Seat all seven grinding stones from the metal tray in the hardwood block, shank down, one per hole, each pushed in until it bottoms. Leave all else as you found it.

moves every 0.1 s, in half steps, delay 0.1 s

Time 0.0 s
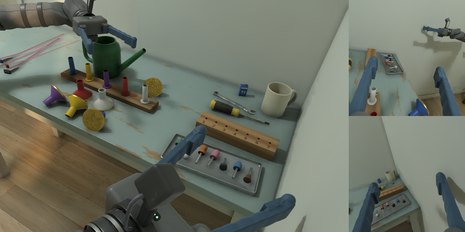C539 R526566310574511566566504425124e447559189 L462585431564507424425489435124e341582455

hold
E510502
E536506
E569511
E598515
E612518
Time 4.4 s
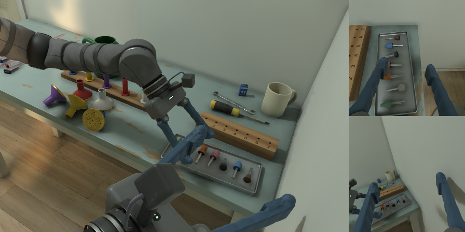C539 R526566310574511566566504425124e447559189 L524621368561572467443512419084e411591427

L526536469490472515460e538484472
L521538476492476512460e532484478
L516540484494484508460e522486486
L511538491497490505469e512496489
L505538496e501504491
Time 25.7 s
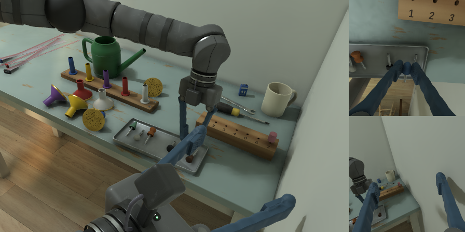C539 R526566310574511566566504425124e447559189 L520627385495599485581495442018e442553409

L557470509516546458500
L563476511518548452500
L568478510517550449500
L573480510517548446500
L573482510515546445500
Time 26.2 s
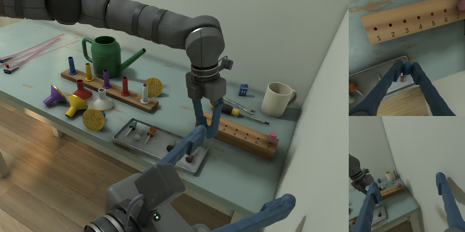C539 R526566310574511566566504425124e447559189 L532622386521598493556482419018e439551415

L576484513515542442500
L576484513516540441500e466546540
L577482511515538438500
L576484513516536436500
L574484511518532435500
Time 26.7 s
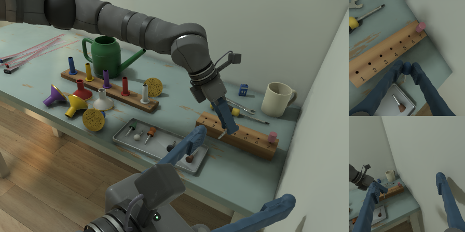C539 R526566310574511566566504425124e447559189 L549618389560580491517477404018e432560424

L572486515519528433500
L569486513521524430500
L564490512523520431500
L554494510521514440500
L545496504520508449500e483588447
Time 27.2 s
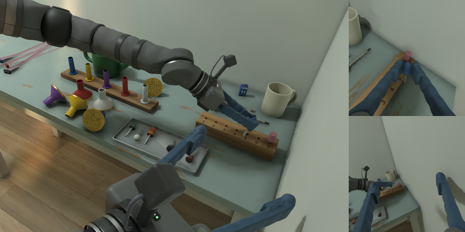C539 R526566310574511566566504425124e447559189 L562615391586550488493488401018e428571424

L540500505517504456500e484596427
L534508506516502462500e490588414
L527516511513498473500e495564425
Le497538450
hold
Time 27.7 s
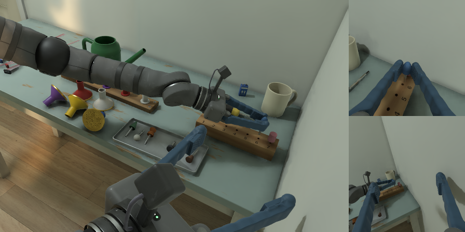C539 R526566310574511566566504425124e447559189 L570615392596526489488502401018e425586412

L502504501
hold
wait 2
L497504501
L496510502
L494512501
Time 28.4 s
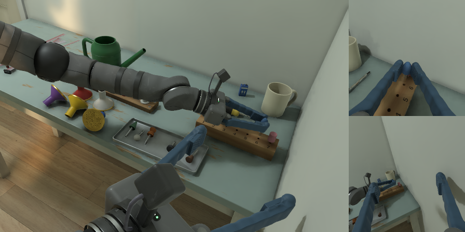C539 R526566310574511566566504425124e447559189 L570616392596525490489503401018e425589409

L496512502
L500510500
L504510501e503504488
L506510499e506502484
L504508498e505502486
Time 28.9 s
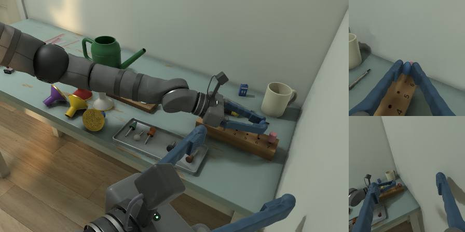C539 R526566310574511566566504425124e447559189 L570619392596525490489503401018e425589408

L503508499e502502489
L500508500e500504493
L499512502e500504493
L499516502e500504493
L501518503e501502491
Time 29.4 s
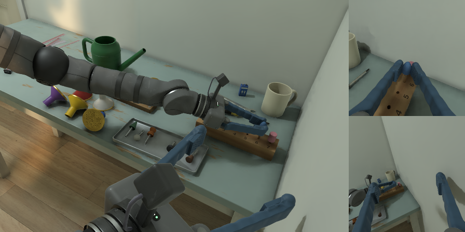C539 R526566310574511566566504425124e447559189 L570620392596525490489503401018e425590406

L501514503
L502514501
L500514500
L500514500
L500514500
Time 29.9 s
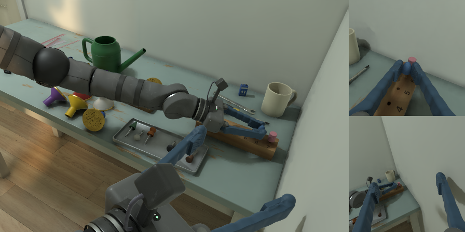C539 R526566310574511566566504425124e447559189 L570623392596525490489503401018e426590404

L500516500
L500516500
hold
L500508500500500500500
hold
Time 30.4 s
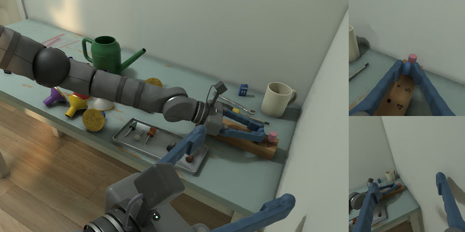C539 R526566310574511566566504425124e447559189 L570625392596524490489503401018e426590404

hold
hold
L500506500
L500502500500500500510
L500500500500500500508
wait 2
L500500500
hold
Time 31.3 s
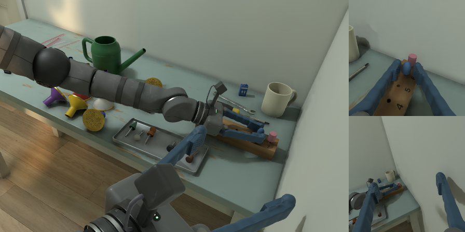C539 R526566310574511566566504425124e447559189 L570626392596524490489503401026e426590404

L498498499
L488486499e481524499
L476472500499500502500e464540507
L455460506496504507500e447544532
L438454509492508516500e443530560
L428460507487514527500e450502589
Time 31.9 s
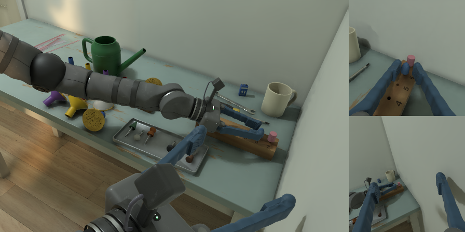C539 R526566310574511566566504425124e447559189 L567622392596525489488502401026e422595405

L423472503482516538500e465470602
L422486501480514551500
L421498500480510561500
L420504501483500568500
L416508503486492570500
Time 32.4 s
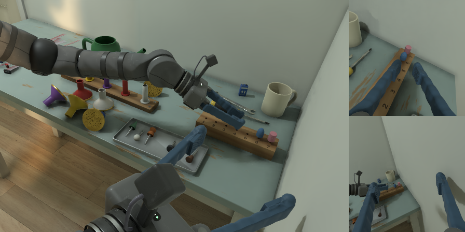C539 R526566310574511566566504425124e447559189 L552617394585549478482487402026e415591423

L415510505489480570500
L411512507490470568500
L409512506492462565500e526426530
L408514508495456562500e524420528
L408514511495452557500e523428523
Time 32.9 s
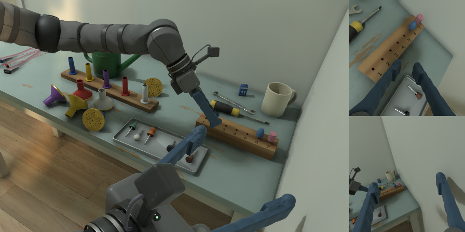C539 R526566310574511566566504425124e447559189 L532619395554583484510475404026e419574433

L410516509495448554500e520436516
L410516509493446550500e518444512
L412516508491444549500
L415514508490442547500
L418516507490440544500
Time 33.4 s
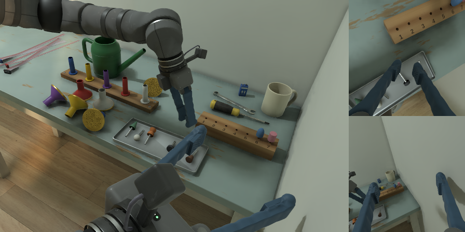C539 R526566310574511566566504425124e447559189 L516622396528596493548480414026e421566436

L422516505489438541500
L426518506487438537500
L435520504487442534500
L441522506487448530500
L449528504489456524500
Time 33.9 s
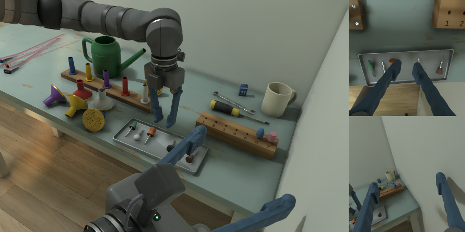C539 R526566310574511566566504425124e447559189 L500625398504600491583492444026e420565437

L457530503492466516500
L471524500495480511500
L486514500
L497504501499496502500
hold
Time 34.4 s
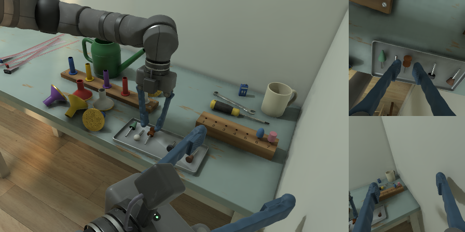C539 R526566310574511566566504425124e447559189 L492630398495599485594500465026e417569438

hold
hold
L501514498
L504526498500502500500
L505534496
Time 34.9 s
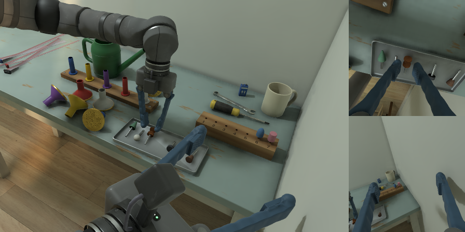C539 R526566310574511566566504425124e447559189 L492632398495599485594500465026e417570438

L504534498
L501528498500500500500
L500522500
L500514500
hold
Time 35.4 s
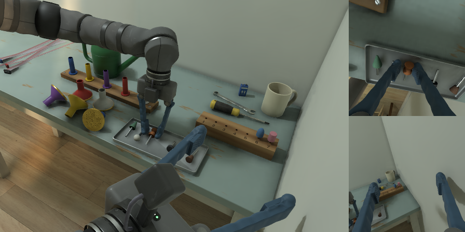C539 R526566310574511566566504425124e447559189 L492637398494599485594500465026e417572436

hold
L500500500500500500474
hold
hold
hold
hold
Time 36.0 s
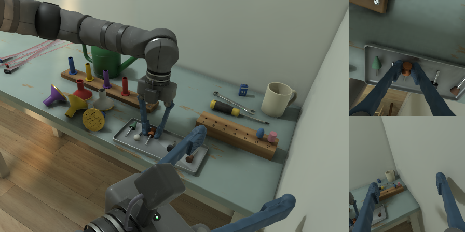C539 R526566310574511566566504425124e447559189 L492638398494599485594500465018e417572436

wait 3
L500486500
L503468499501502498500
L513450499503508495500
L527442499504516491500
L544446499508528484500
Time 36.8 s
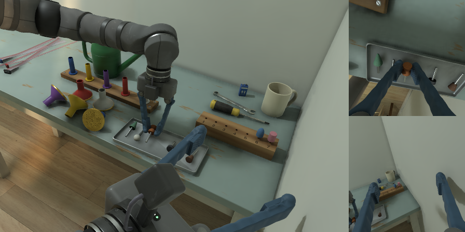C539 R526566310574511566566504425124e447559189 L493632398496599486593499463018e418568437

L556454499511538476500
L566464499514546468500
L575468500514552461500
L582474500515556457500e502504497
L589476500514556454500
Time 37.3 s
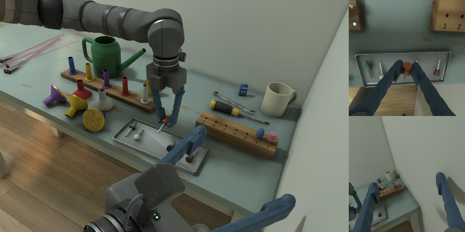C539 R526566310574511566566504425124e447559189 L506624397512599493576486436018e422564436

L593480498515554452500
L596480497514554451500
L599482497513552448500
L600482498512550446500
L599482499514548444500
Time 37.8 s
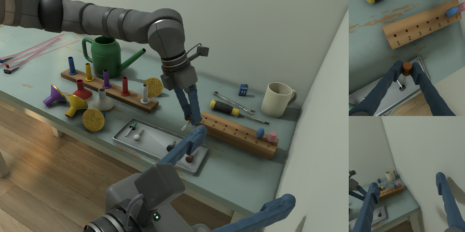C539 R526566310574511566566504425124e447559189 L526620397542591492538474411018e421567434

L599482499513546441500
L597482500514544440500
L595486499515540438500
L589486500516536436500
L585488499518532435500
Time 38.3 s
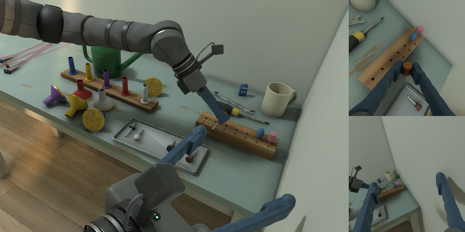C539 R526566310574511566566504425124e447559189 L546616396570569481497477403018e420576431

L575492500518526437500
L568496500518520445500
L558502500517512453500
L548506504515508464500
L531508504508502477500
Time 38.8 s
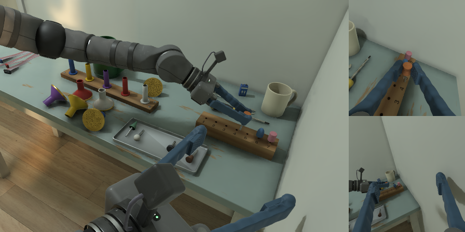C539 R526566310574511566566504425124e447559189 L561615395588540474474495404018e421582424

L517506504
hold
L502502501501500498500
hold
hold
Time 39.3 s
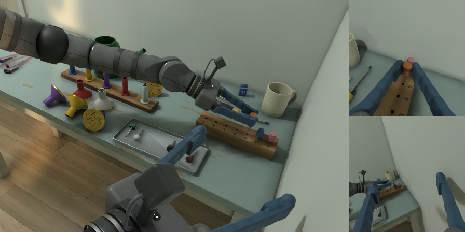C539 R526566310574511566566504425124e447559189 L564616396591534475473500404018e422583422

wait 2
L500502500
L499506502
L498510503
L497514505
L498514503
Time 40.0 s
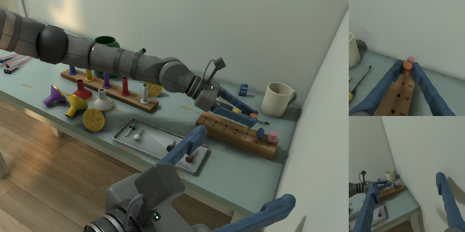C539 R526566310574511566566504425124e447559189 L563617396591534475473500404018e422583422

L499512502
L501510498
L504508498
L504508498
L503508499
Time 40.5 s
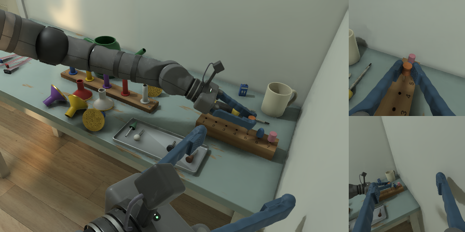C539 R526566310574511566566504425124e447559189 L563619396591534475473500404018e422583421

L500508500
L500510500
L500510500
L500512500
L500514500
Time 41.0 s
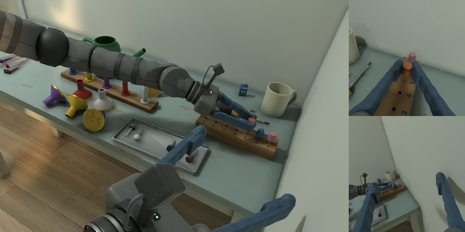C539 R526566310574511566566504425124e447559189 L564621396591534475473500404018e423584420

L500514500
L500514500
L500514500
L500516500
L500516500
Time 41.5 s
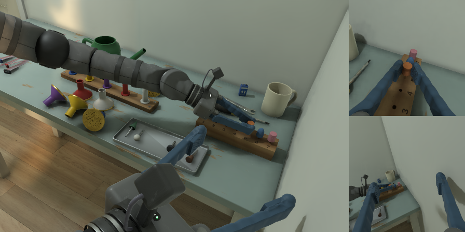C539 R526566310574511566566504425124e447559189 L564624396591534475473500404018e423585418

L500518500
L500514500
hold
hold
hold
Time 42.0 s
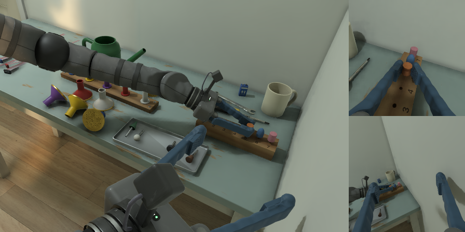C539 R526566310574511566566504425124e447559189 L564625396591534475473500404018e423586417

hold
L499504502
L500500500499500502510
L500500500499500502506
hold
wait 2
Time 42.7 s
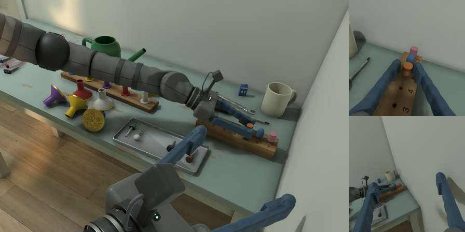C539 R526566310574511566566504425124e447559189 L564626396590534475473500404028e423585417

hold
L497496501
L488484504
L477468506
L454456508497498508500
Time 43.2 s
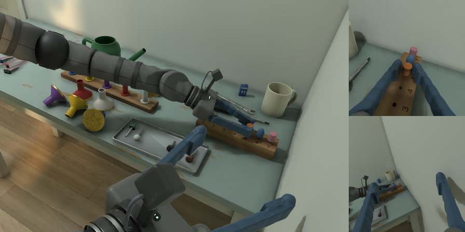C539 R526566310574511566566504425124e447559189 L563624396590534475473500404024e423585418

L434454509493496517500
L419462513487492530500
L413472514485488540500
L410484512484482549500
L407494510484476556500
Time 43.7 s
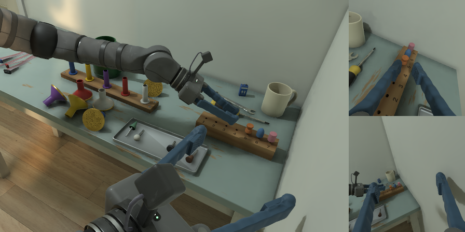C539 R526566310574511566566504425124e447559189 L549617399585548476479489403024e413585431

L402502509484470559500
L398508508486466560500
L395514509486462560500
L392516509487458559500
L391516508488456557500
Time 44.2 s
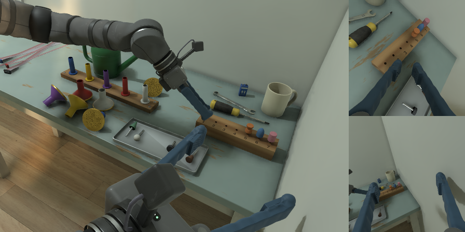C539 R526566310574511566566504425124e447559189 L526618401561578488513475404024e410575441

L389518507489454555500
L387518506489452553500e508454517
L390518506489450553500e508448520
L392518507488448550500e506452516
L396520507486446549500
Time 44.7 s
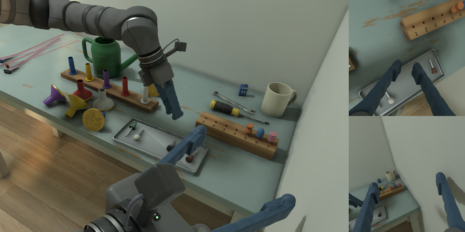C539 R526566310574511566566504425124e447559189 L506621403535593497549479416024e410568445

L400520505486446546500
L406520504487446544500
L414522502488448540500
L424524502488454535500
L434530501488462528500
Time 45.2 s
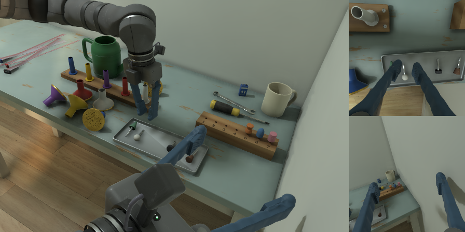C539 R526566310574511566566504425124e447559189 L487625404508600497582492443024e409564447

L446534502490470522500
L463526501
L482514502497490508500
hold
hold
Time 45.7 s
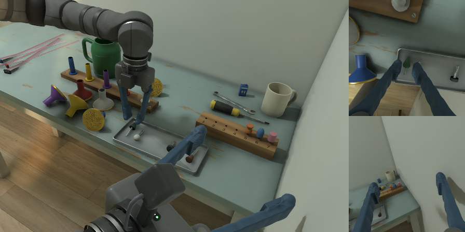C539 R526566310574511566566504425124e447559189 L478630405496600492591500458024e406567448

hold
L502514497
L505526496
L505536496
L503534499
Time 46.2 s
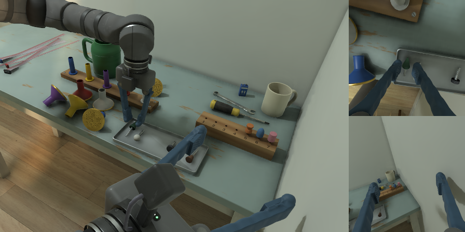C539 R526566310574511566566504425124e447559189 L478633404496600492591500458024e406568447

L500530500500502500500
L498524499500504500500
L500514500
hold
hold
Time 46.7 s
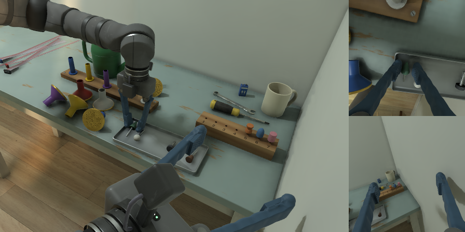C539 R526566310574511566566504425124e447559189 L478637404496600492590501456024e406571446

L500502500499500497476
hold
L500500500500500500500
hold
hold
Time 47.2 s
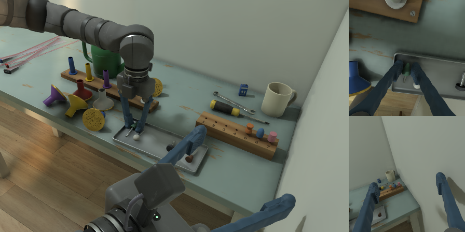C539 R526566310574511566566504425124e447559189 L478638404496600492590500456018e406571446

hold
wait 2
L500484500
L502468501
L514450500501508496500
L530442498504518491500
